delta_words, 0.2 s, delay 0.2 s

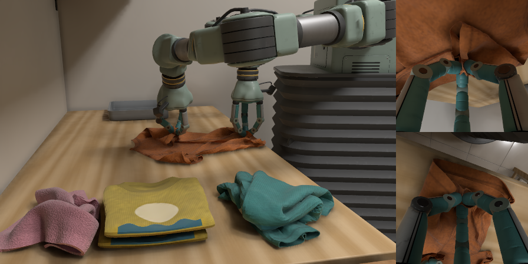R 138 259 1032, 0 100 0, 1 0 -100, 2, tips 0 -9 145, 7 5 144, -8 5 144. L -61 247 1013, 1 92 39, -100 5 -8, 2, tips 0 11 144, 7 -4 142, -7 -3 142. Base. Camera 289, 0 24 97, 100 0 0

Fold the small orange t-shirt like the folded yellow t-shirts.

R right 7 up 15 away 13 tipaway 1 open 21t500521486i473484477m527485478 L right 8 up 1 near 2 open 11t500481489i478512483m522513483 B500500500
